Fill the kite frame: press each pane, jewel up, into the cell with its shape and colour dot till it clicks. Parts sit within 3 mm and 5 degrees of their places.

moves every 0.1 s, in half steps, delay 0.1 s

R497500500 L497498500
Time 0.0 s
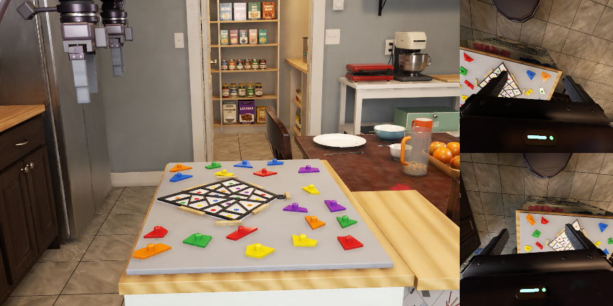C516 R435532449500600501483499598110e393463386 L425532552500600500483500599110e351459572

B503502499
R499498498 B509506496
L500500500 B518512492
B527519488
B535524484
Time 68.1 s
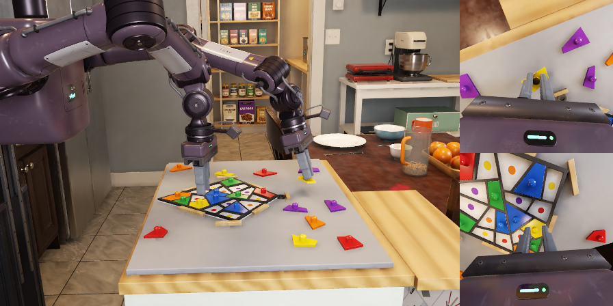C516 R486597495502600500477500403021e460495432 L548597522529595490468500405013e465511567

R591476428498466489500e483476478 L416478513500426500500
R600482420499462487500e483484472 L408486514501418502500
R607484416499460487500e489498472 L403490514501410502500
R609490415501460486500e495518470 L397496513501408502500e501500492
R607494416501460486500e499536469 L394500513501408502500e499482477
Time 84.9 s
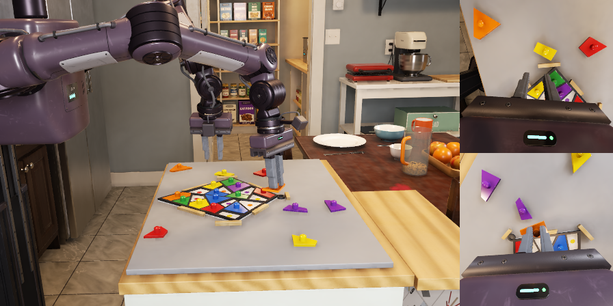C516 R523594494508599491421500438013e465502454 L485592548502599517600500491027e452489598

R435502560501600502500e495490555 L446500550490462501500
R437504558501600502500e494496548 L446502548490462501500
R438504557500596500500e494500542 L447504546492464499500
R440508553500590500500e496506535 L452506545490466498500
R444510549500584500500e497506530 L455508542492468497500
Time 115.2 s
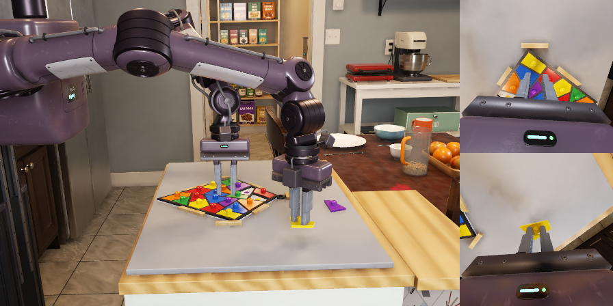C516 R533597456500600500574500433013e463506436 L495594492500599489400501508021e463500567

R473486566500508500500 L468464618506500500500
R473488569500510500500 L465464624506500500500e469468604
R471492576500510500500 L463464634506500500500e457470612
R471494579500510500500 L460468639506500500500e448478610
R471498579500510500500 L460472642504500502500e436486609
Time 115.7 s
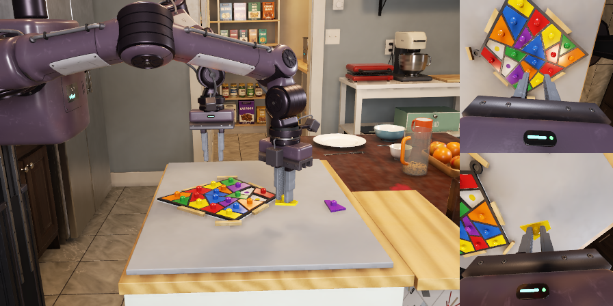C516 R527594475500600499568500427013e464505441 L487584526501600493400501508027e453492598

R471502579500510500500e506498543 L461476641505500503500e428490600
R472506575500510500500e506498546 L461480635507500502500e421480583
R473508569502510499500e504506544 L463482628506500500500e419488574
R473510563503510500500 L465486618506500500500
R476512558500508500500 L467492608
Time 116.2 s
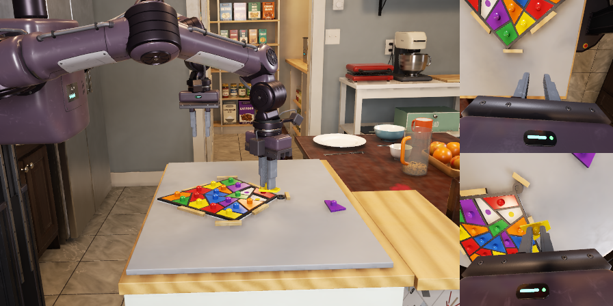C516 R520596496500600500561500421013e465505451 L477578563501600497400501507027e430490624

R480514553500508500500 L473496596504500502500
R483514544 L478500581506500500500
R489508523502504499500 L486500544
L492500512
hold
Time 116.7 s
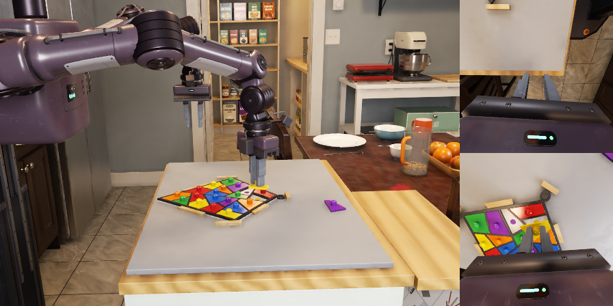C516 R516599508500600500556500417013e466508457 L472578583501600499400501508027e418496633

L499498496501500502500
hold
hold
hold
hold
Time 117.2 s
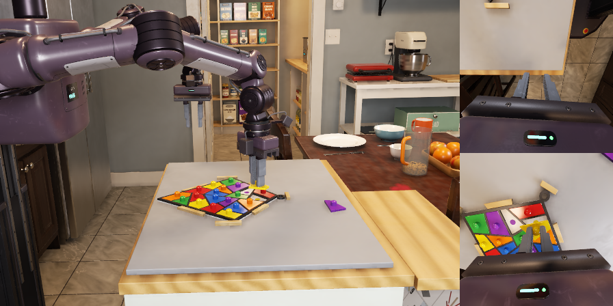C516 R516599508500600500556500417013e466507457 L472578583500600500400500508027e419496632

R498500494
R501500492 L499496493
hold
hold
hold
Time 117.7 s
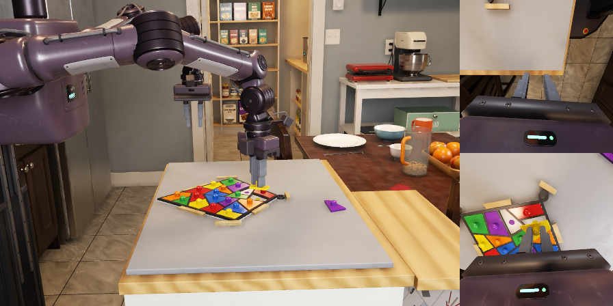C516 R516599507500600500556500417013e466508456 L472577583500600500400500508027e419496632

R494510500
R493522501
R494526500
R496522498
R497516497500500500500
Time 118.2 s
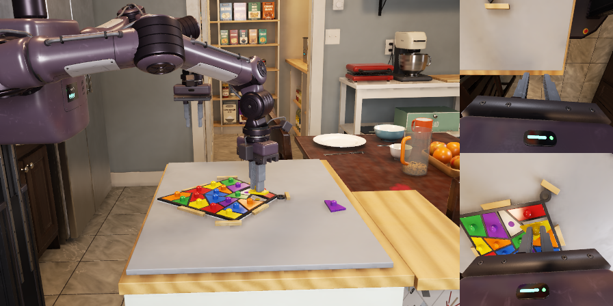C516 R516604508500600500556500417013e466510457 L472577583500600500400500508027e419496632

R497514497
R496514498
R496516498
R497516497
R497518497500500500510 L499500498
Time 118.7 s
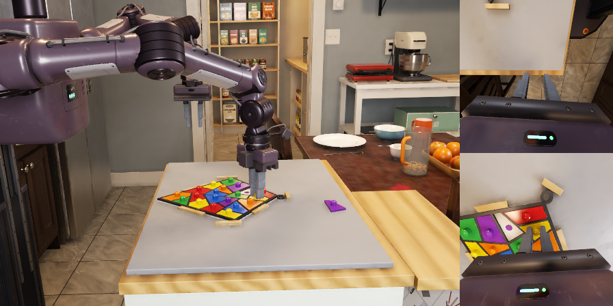C516 R516607508500600500556500417013e466512458 L472577583500600500400500508027e419496632

R497508497498500501508
R497496497
R497492497
hold
hold
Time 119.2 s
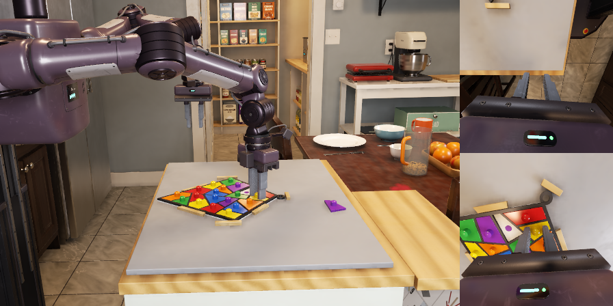C516 R516607507499600499556500417021e466512458 L472578583500600500400500508027e419496632

hold
hold
hold
hold
hold
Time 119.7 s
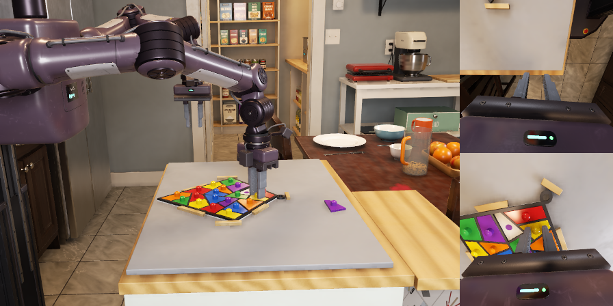C516 R516607507499600499556500417021e466512458 L472578583500600500400500508027e419496632

R496498498
R496494498
R497476497
R503456495502502499500
R528448486506508492500
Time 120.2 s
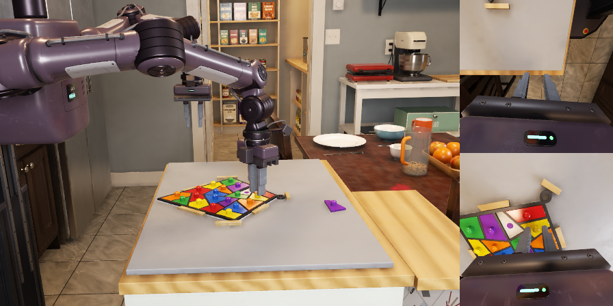C516 R516602507500600500556500417021e466509457 L472578583500600500400500508027e419496632

R557450474511516485506
R580462464511522479500
R593478458513526475500
R598490457512528474500
R595496457510528472500
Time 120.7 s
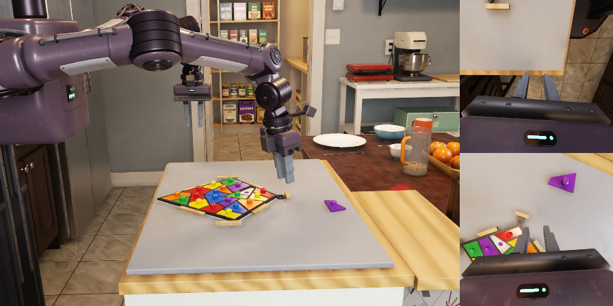C516 R539594498520598508537500407027e466508449 L472578583500600500400500508027e419496632

R583504461509524474500
R569510466506520479500
R540506478502512487500
R510502494
hold
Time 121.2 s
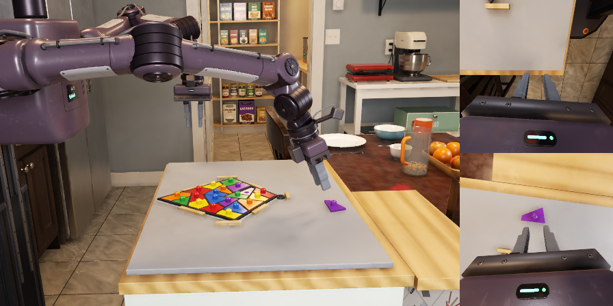C516 R554595491536593508522500403027e466512449 L472578583500600500400500508027e419496632

hold
hold
hold
R513512502
R528526507
R528532510
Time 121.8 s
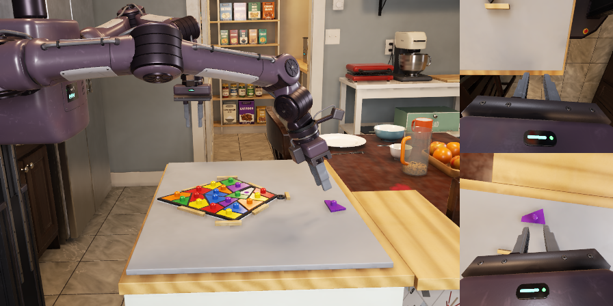C516 R557597492536593508522500403027e466516455 L472577583500600500400500508027e419496632

R522530507
R514526504502500499500
R504522502e487540552
R499518498e493524525
R493514495499500498473e495514510
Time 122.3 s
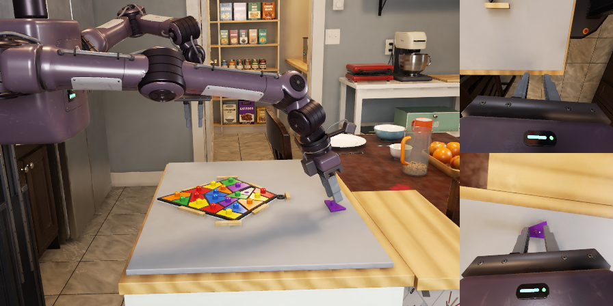C516 R563605495536593508523500403027e464526470 L472578583500600500400500508027e419496632

R490508495
R492502497
hold
R492498497
hold
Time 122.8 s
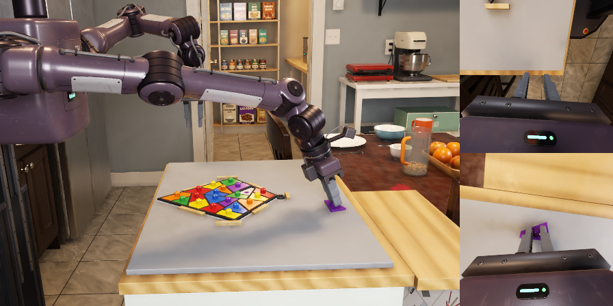C516 R563607494536593508523499403013e464527471 L472578583500600500400500508027e419496632

hold
hold
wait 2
R490476495
R486456496501502502500
R467452505501510502500
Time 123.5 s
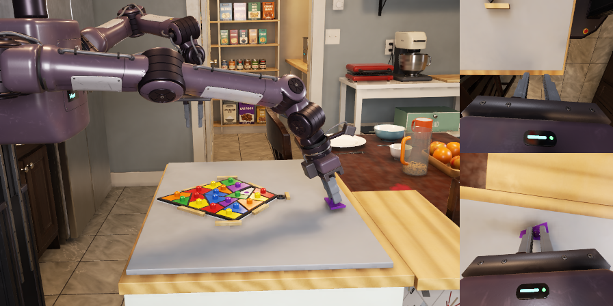C516 R562603494536593508522500402013e465522468 L472578583500600500400500508027e419496632

R445458519500520500500
R429460528500528500500
R410472539500536500500
R393484548500544500500
R383494555501550502500
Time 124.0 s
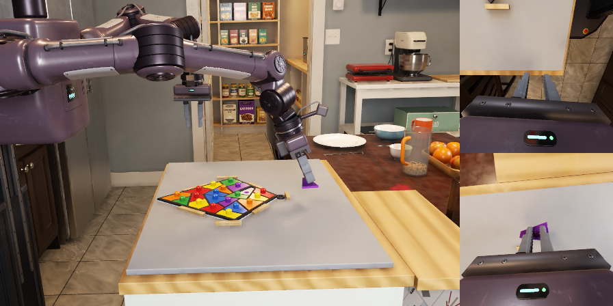C516 R542594504538593497493500400013e466512453 L472578583500600500400500508027e419496632

R380502557500550503500
R382510556498550501500e494486563
R389518549498546501500e489470576
R404524542498540501500e485474574
R427522529501530502500e487482564
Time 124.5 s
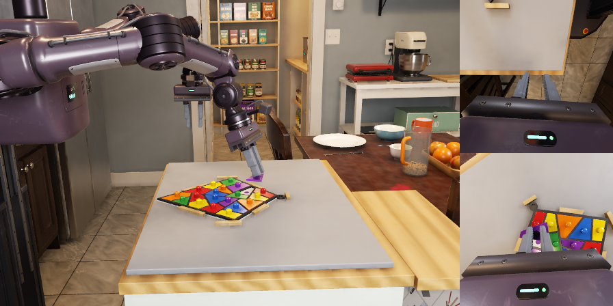C516 R513597519533593482451500413013e464507467 L472578583500600500400500507027e419496632

R462510512501516502500
hold
hold
R499500498500500500500
hold
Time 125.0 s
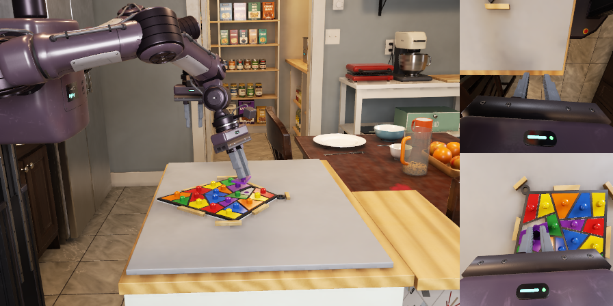C516 R508598520531593480445500417013e463506471 L472578582500600500400500508027e419496632

hold
hold
R505512493e498502510
R511524491
R509524492
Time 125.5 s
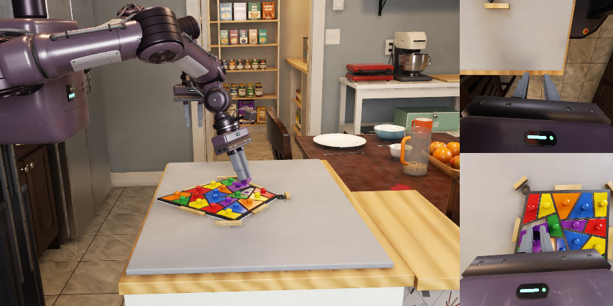C516 R510601520531593479445500417013e463506472 L472578583500600500400500508027e419496632

R503520495
R499516496
R500512497
R499514498
R497518497
